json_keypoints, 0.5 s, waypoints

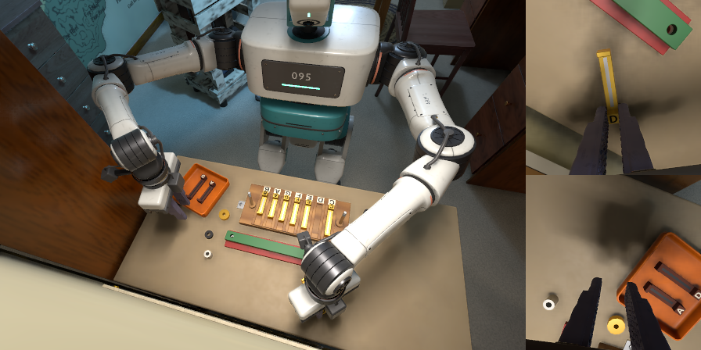R 489 -242 88, 0 1 -100, -98 -19 0, 30. L 629 147 31, 12 10 -99, -68 73 0, 14. Base. Camera 704 79 715, -49 -19 -85, -25 97 -7
{"right": {"points": [489.5, -242.2, 208.3, 513.7, -236.8, 88.3, 465.0, -246.4, 88.4]}, "left": {"points": [614.9, 134.1, 149.2, 617.4, 158.9, 30.6, 640.3, 134.2, 30.7]}, "base": [0.0, 0.0, 0.000]}

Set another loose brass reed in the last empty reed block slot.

{"right": {"points": [489.3, -242.2, 208.1, 513.4, -236.7, 88.1, 464.8, -246.4, 88.1]}, "left": {"points": [569.2, 120.9, 177.2, 564.2, 141.2, 58.7, 583.5, 135.9, 58.6]}}
